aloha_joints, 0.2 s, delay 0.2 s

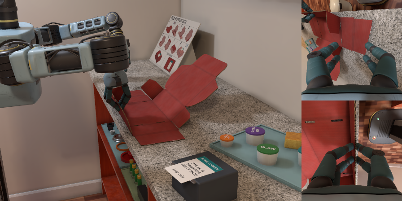R joints 99 31 -98 118 88 -82 -91, 392 -49 940, 12 1 -99, -99 2 -12, 0, tips 19 -1 129, 19 12 130, -19 13 128, -19 0 129. L joints 64 71 -54 97 115 -86 -63, 470 274 1004, 2 -57 -82, -4 82 -57, 60, tips 19 38 131, 19 -38 131, -19 -38 131, -19 38 132. Torso joints 672. Base. Camera 178 -1279 1389, 24 91 -33, 96 -27 -3
[1.118, 1.242, -0.947, 1.695, 1.999, -1.500, -1.091, 0.54, 0.019, 0.038, 0.131, 0.019, -0.038, 0.131, -0.019, -0.038, 0.131, -0.019, 0.038, 0.132, 1.724, 0.536, -1.718, 2.066, 1.531, -1.435, -1.593, 0.00, 0.019, -0.001, 0.129, 0.019, 0.012, 0.130, -0.019, 0.013, 0.128, -0.019, 0.000, 0.129, 0.672, 0.000, 0.000, 0.000]

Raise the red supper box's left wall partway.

[1.066, 1.220, -0.969, 1.672, 1.975, -1.456, -1.149, 0.54, 0.019, 0.038, 0.131, 0.019, -0.038, 0.131, -0.019, -0.038, 0.131, -0.019, 0.038, 0.132, 1.708, 0.655, -1.684, 2.129, 1.532, -1.363, -1.638, 0.00, 0.019, 0.019, 0.116, 0.019, -0.026, 0.102, -0.020, -0.016, 0.108, -0.020, 0.030, 0.107, 0.672, 0.000, 0.000, 0.000]
